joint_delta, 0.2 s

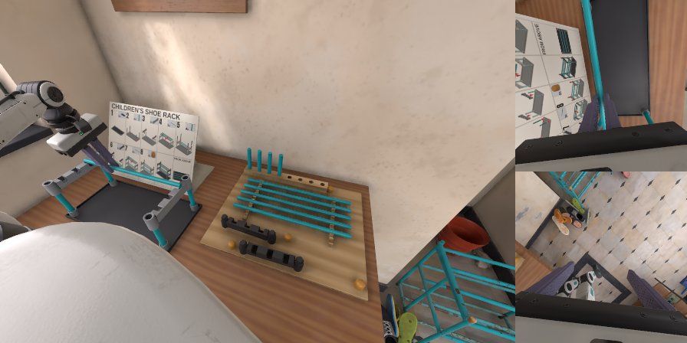R joints 29 107 -17 123 -70 93 -118, 300 -420 266, 0 0 -100, -57 -82 0, 128. L joints 116 112 -103 70 82 -86 -111, 224 768 154, 19 7 -98, -91 -35 -20, 13. Torso joints 395. Base. Head 40 40. Camera 135 55 574, 59 49 -64, 64 -77 0

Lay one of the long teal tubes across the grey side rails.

R501500499500500500500500 L501507481501509523497487 E499500
